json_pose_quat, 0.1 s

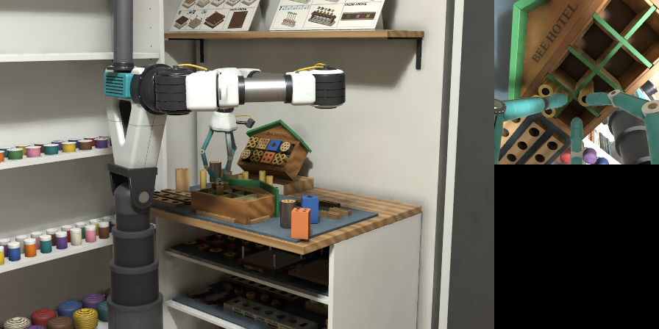R 290 -32 965, 3 13 -99, -94 -33 -7, 27, tips 0 -20 199, 17 10 199, -18 10 200. Base. Camera -899 -1743 1370, 59 79 -18, 80 -60 0
{"arm": {"position": [0.290, -0.032, 0.965], "rotation": [0.062, -0.814, 0.577, 0.027], "gripper": 0.027, "thumb": [0.000, -0.020, 0.199], "index": [0.017, 0.010, 0.199], "middle": [-0.018, 0.010, 0.200]}, "base": [0.000, 0.000, 0.000]}

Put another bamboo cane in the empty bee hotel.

{"arm": {"position": [0.338, 0.005, 0.980], "rotation": [0.048, -0.803, 0.593, 0.022], "gripper": 0.031, "thumb": [0.000, -0.022, 0.199], "index": [0.019, 0.011, 0.199], "middle": [-0.020, 0.011, 0.200]}}
